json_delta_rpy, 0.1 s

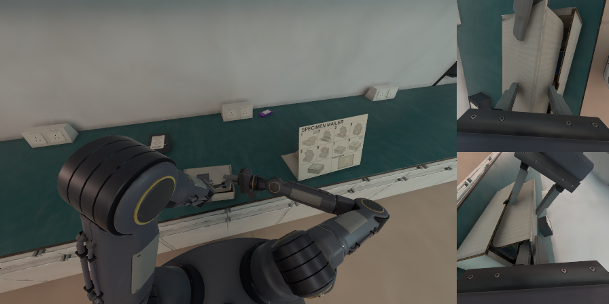R 428 -83 119, 47 85 -22, 37 4 93, 7. L 413 14 114, 57 -4 -82, -82 4 -58, 55. Base. Camera 49 -18 741, 65 -13 -75, -20 -98 0

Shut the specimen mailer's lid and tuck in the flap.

{"right": {"position": {"x": -0.2, "y": 0.2, "z": 0.4}, "grip": 0.30}, "left": {"grip": 0.49}}
